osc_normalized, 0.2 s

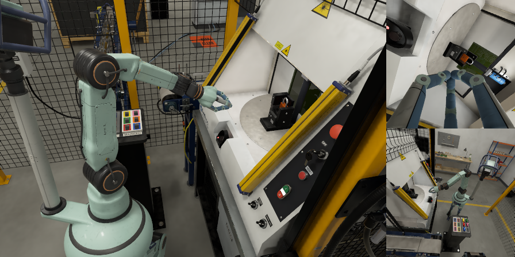R 381 -389 285, 35 -79 -51, 20 -47 86, 1, tips 0 -8 146, 8 4 146, -7 5 146. Base. Camera -564 -414 929, 75 14 -64, 20 -98 2

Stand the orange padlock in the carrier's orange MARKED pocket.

[0.099, -0.221, 0.019, -0.006, -0.004, -0.001, 0.59, 0.000, -0.068, -0.002, 0.052, 0.030, 0.002, -0.057, 0.032, 0.003, 0.000, 0.000, 0.000]
